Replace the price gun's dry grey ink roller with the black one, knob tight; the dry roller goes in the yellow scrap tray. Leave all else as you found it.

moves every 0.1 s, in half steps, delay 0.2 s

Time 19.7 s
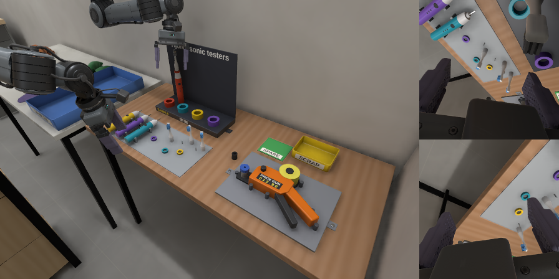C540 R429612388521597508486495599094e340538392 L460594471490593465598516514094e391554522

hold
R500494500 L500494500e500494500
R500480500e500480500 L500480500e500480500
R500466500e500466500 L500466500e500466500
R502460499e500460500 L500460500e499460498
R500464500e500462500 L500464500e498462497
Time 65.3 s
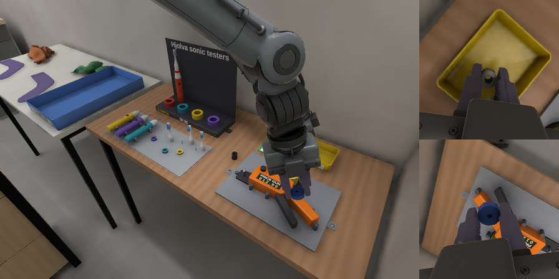C540 R542606331527596488404527503027e464495344 L584642405548587492484500401020e501547462

L500516500
hold
hold
hold
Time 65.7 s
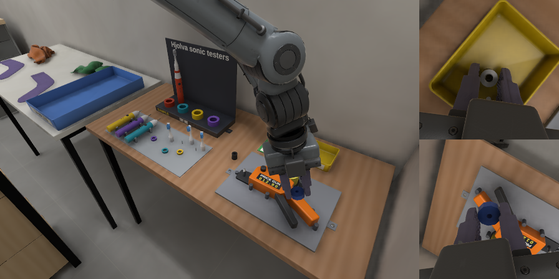C540 R542606331527596488404527503027e464495344 L584647405548587492484500401033e506543457

hold
L502488499
L500474500
L498456501
L494442502
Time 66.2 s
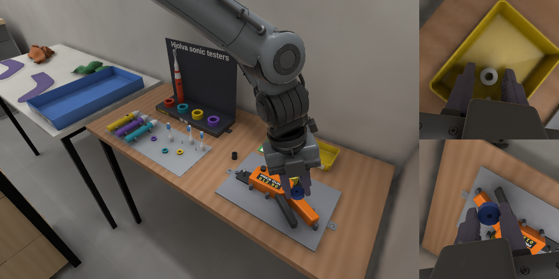C540 R542606331527596488404527503027e464495344 L584646405548587492484500401036e505544458

L472450499501508502500
L444470499504516505503
L420492500506524508500
L405502497506530508505
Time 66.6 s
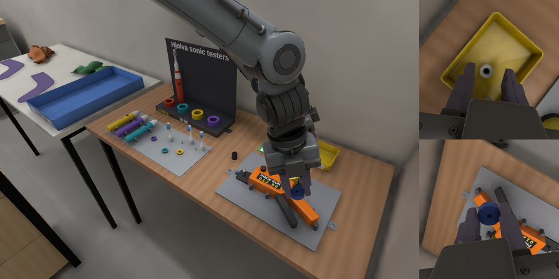C540 R542606331527596488404527503027e464495344 L581635405547588491482500402036e496550466

L398506497506532508500
L396508498506532508500
L396508498505532506500
L396506498503532508503
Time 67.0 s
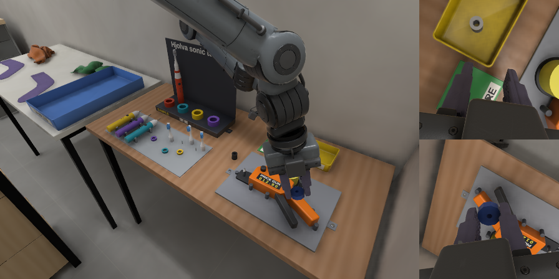C540 R542606331527596488404527503027e464495344 L561634405540591486462503408041e485556477

L396506498503532508500
L400506498502532506500
L406506498502530506500
L416508498501526504500
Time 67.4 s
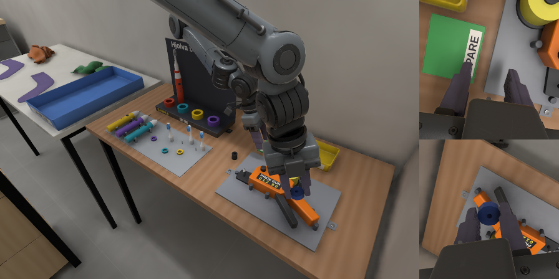C540 R542606331527596488404527503027e464495344 L538636404531593480440503420044e474558486

L433512498498522504500
L449516499498518504503
L472522499
L490524497
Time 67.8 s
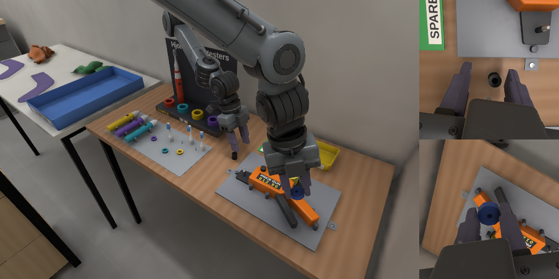C540 R542606331527596488404527503027e464495344 L520638404523594475425501434044e467558493

L499514498500500500500
hold
L501502502
hold
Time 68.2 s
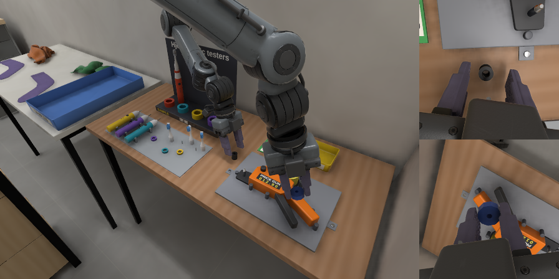C540 R542606331527596488404527503027e464495344 L516642403521594474422500437047e466558493

hold
hold
L503512500500500500493
L503524500
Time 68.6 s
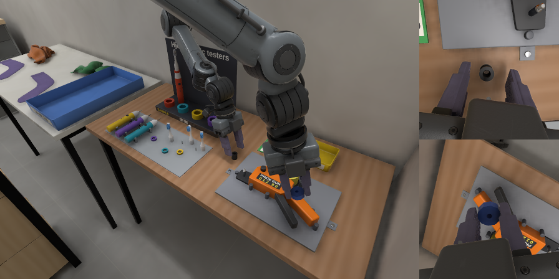C540 R542606331527596488404527503027e464495344 L516642404521594474422500437047e466558493

L501530502
L500528500
L500518500
hold
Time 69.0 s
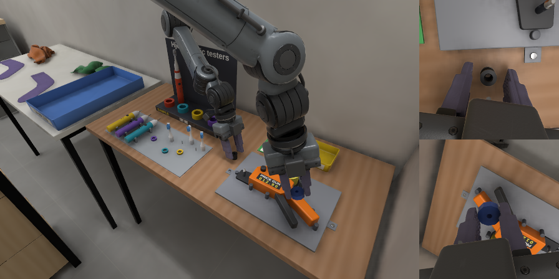C540 R542606331527596488404527503027e464495344 L516647404521594474422500437040e467558491

hold
hold
hold
hold
L500500500500500500478
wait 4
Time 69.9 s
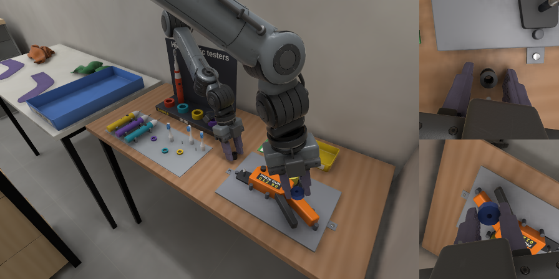C540 R542606331527596488404527503027e464495344 L516649404521594474422500437040e467558490

hold
L500494500
L500482500500500500496
L500466500
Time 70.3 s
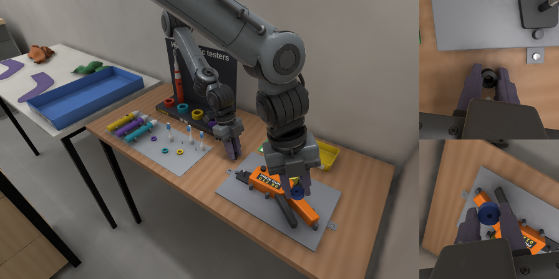C540 R542606331527596488404527503027e464495344 L516649404521594474422500437020e467558490

L500448500
L503442490500502500500
L507450472500504500500
L513466448500506500500
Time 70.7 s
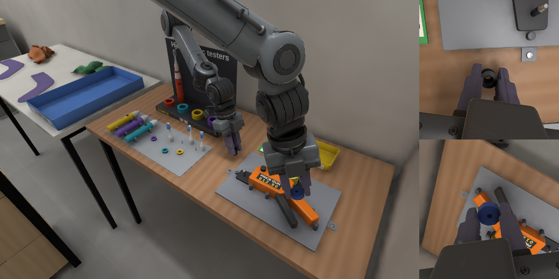C540 R542606331527596488404527503027e464495344 L516641404521594474422500437020e466558493

L515486424500508500500
L517498417500508500500
L517500422500508500500
L514500442500506500500
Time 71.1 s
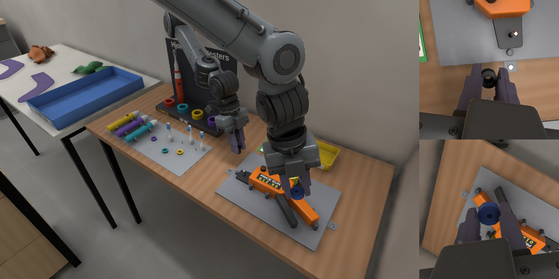C540 R542606331527596488404527503027e464495344 L518634396520594473420500440020e470558486

L508500461500504500500
L503500480
L501500492
hold
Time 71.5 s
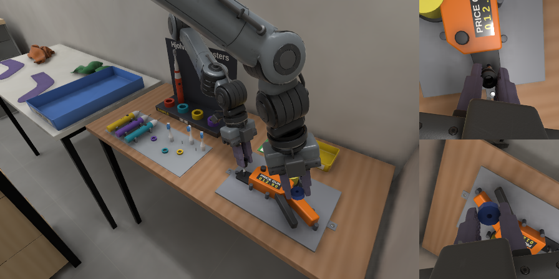C540 R542606331527596488404527503027e464495344 L522634380519594472417500444020e476556474

hold
hold
L500508503
L501518502
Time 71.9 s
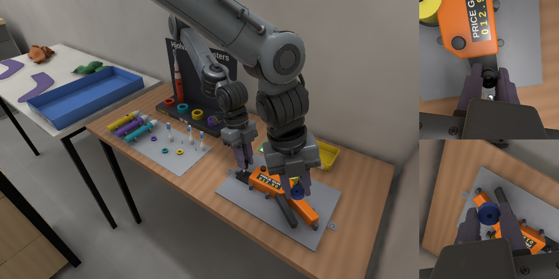C540 R542606331527596488404527503027e464495344 L522634379519594472417500445020e476555473

L500524500
L500526500
L500528500
L498528501
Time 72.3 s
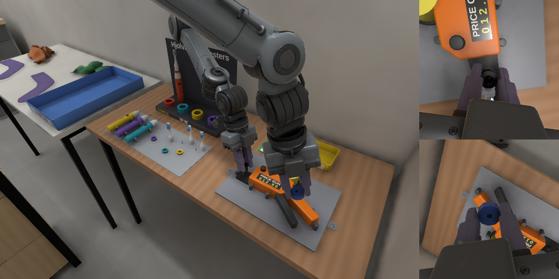C540 R542606331527596488404527503027e464495344 L522637379519594472417500445020e477555472

L500524500
L500520500
hold
L500502500
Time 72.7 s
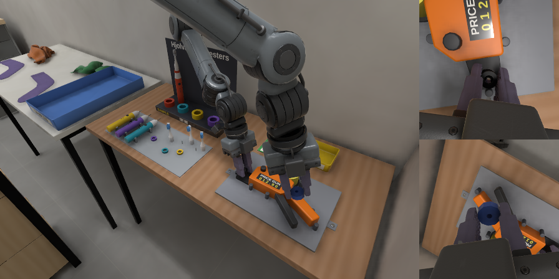C540 R542606331527596488404527503027e464495344 L522644379519594472417500444020e477555469

hold
hold
L500500500500500500516
hold
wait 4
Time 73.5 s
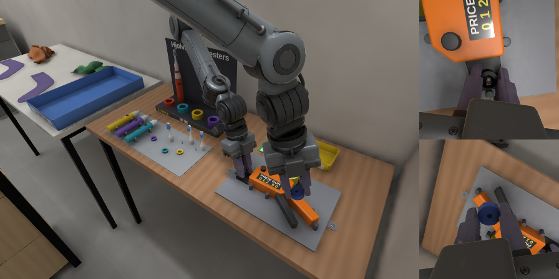C540 R542606331527596488404527503027e464495344 L522644379519594472417500445020e478554469

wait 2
L500494500
L500482500
L503462500
L508440501
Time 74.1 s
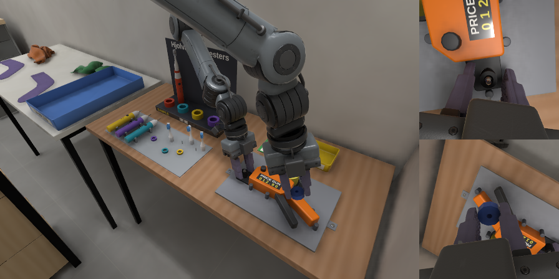C540 R542606331527596488404527503027e464495344 L522644379519594472417500445036e478554469

L527432502
L556436505
L580442507502500499500
L593446507
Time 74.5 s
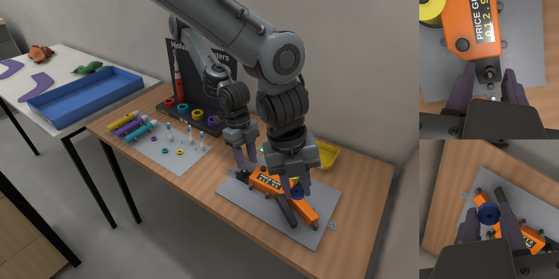C540 R542606331527596488404527503027e464495344 L524632379519594472417500445036e477556473

L595446506503500500500
L595446506503500500500
R496502505 L596448508
R494506515501500502500 L594448509502500499500
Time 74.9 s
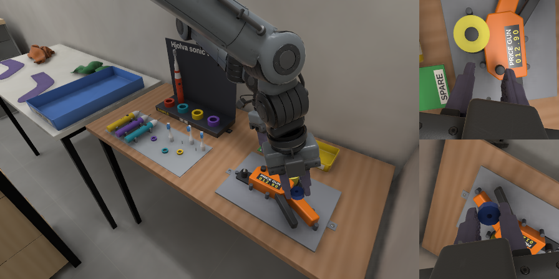C540 R542606331527596488404527503027e464495344 L541622381519594473417501445036e485554471

R489514531504500505500 L593448507
R480522550504500509500 L596446508503500500500
R471530567504500512500 L589450508
R466536581505500514500 L579456508502500499500
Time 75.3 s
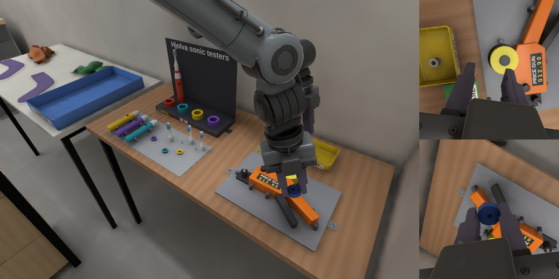C540 R541608334525596489403526504027e464495344 L565608383519595474417502445036e495551465

R464540588508500514500 L560466507
R462542589506500515500 L541476504502498499500
R462540589506500515500 L524488502
R462540589505500514500 L510496503
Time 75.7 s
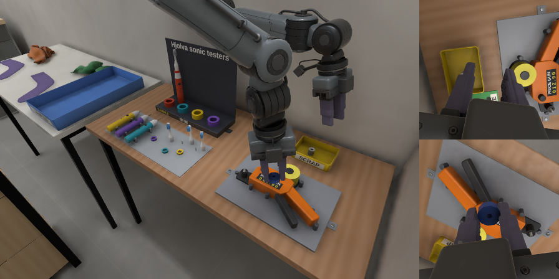C540 R534615351516599493401516505027e466499349 L582599384519595476417503445036e505545460

R464538582507500512500
R470532573506500511500
R477522555504500509500 L499500498
R483516538503500508500
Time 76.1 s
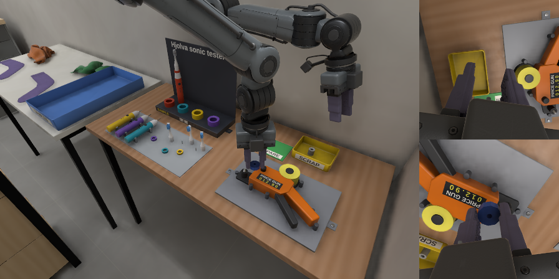C540 R525624371505600498400505505027e468505357 L585597385520595476417503444036e508543459

R492508519
R498504507
hold
R500500500
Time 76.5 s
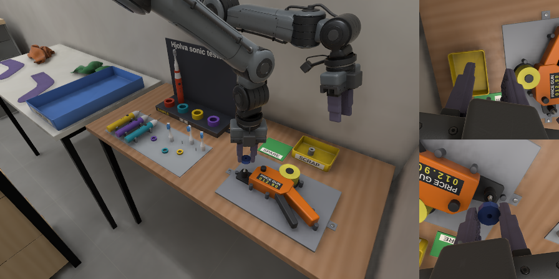C540 R522628379500600500400500505027e469508362 L585597385520595476417503444036e507543459

hold
R500504500
R501512502
R501524504
R500536503
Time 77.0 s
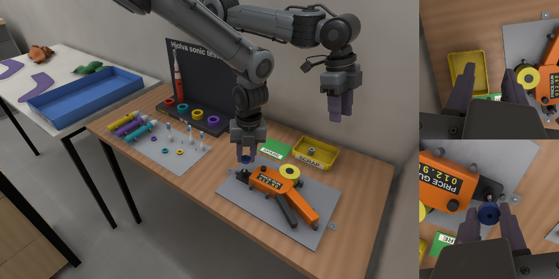C540 R522628380500600500400500505027e469508362 L585597384520595476417503444036e507543459

R500538503
R501530502
R500520500
R500512500
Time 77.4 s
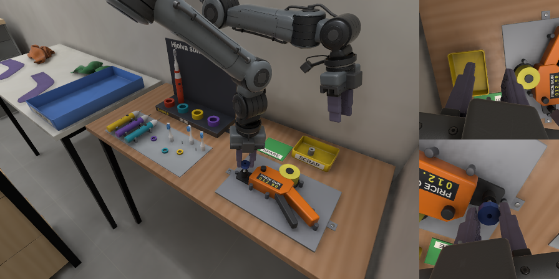C540 R522635380500600500400500505027e469514369 L585597385520595476417503444036e507543459

R500506500500514500500
R500502500499538498500
R500502500499564498500
R502502499500590500500
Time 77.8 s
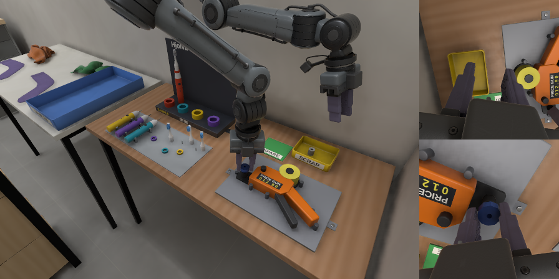C540 R522638380500600500400500509027e468517372 L585597384520595476417503444036e507543459

R502502499500604500500
R500502497499608498500
R500502497499608498500
R500502497500608500500
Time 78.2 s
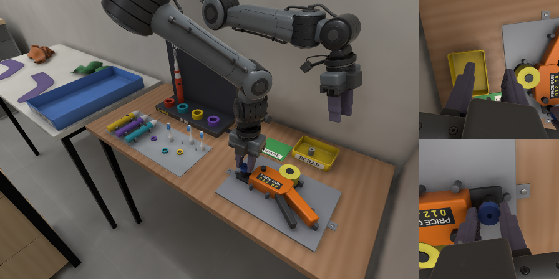C540 R522638381500600500424500565027e467520373 L585597385520595476417503444036e507543459

R500502497500608500500
R499502496499608498500
R499502496499608498500
R499502496500608500500
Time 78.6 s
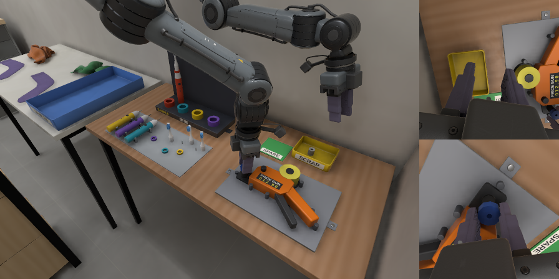C540 R522638380500600500496500600027e464523372 L585597385520595476417503444036e507543459

R500502497500608500500
R499502498500608500500
R499502498500608500500
R497502500500608500500
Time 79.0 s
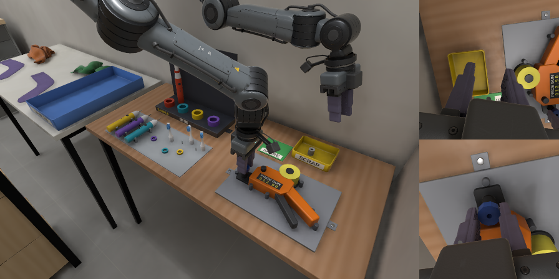C540 R522638380500600500570500571027e461526371 L585597385520595476417503444036e507543459

R497502500500608500500
R497502500500608500500
R497500500500608500500
R498500501500608500500
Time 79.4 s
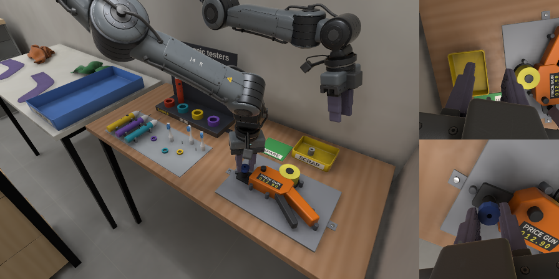C540 R522638380501600500600499507027e457531370 L585597385520595476417503444036e507543459

R500500500500608500500
R500500500500606500500
R500500500500606500500
R500500500500608500500
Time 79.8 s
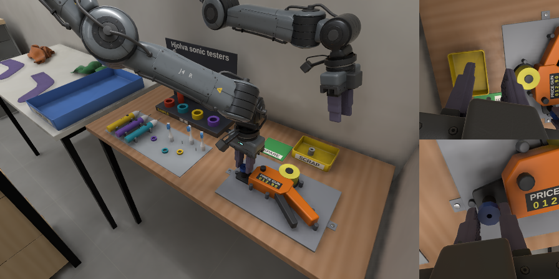C540 R521638380500600500565500424027e451536371 L585597384520595476417503444036e507543459

R500500503500606500500
R500500503500606500500
R501500502502606499500
R501500502500606500500
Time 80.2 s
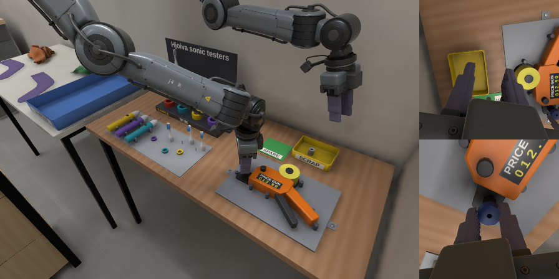C540 R521638380500600500490500401027e445542375 L585597384520595476417503444036e507543459

R501500502500606500500
R503500500499606498500
R503500500499606498500
R503500500500606500500e496504528
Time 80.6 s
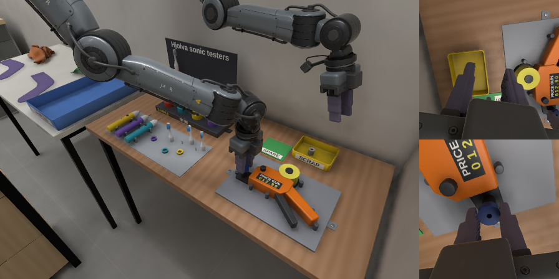C540 R521638380500600500420500440027e440546382 L585597385520595476417503444036e507543459

R501500502500594500500e500502513
R503500500499576498500e500500503
R502500499500550500510
R502500499500522500500
